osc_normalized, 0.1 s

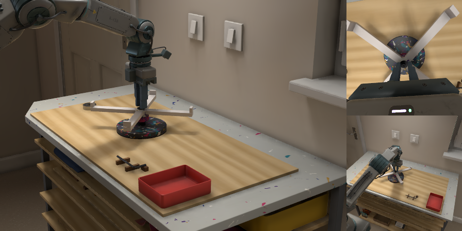R 671 -87 97, 1 2 -100, -1 -100 -2, 19. Camera -106 -1462 599, 52 79 -33, 84 -55 -1

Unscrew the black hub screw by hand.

[-0.003, -0.005, 0.009, -0.011, 0.015, -0.216, 0.66]
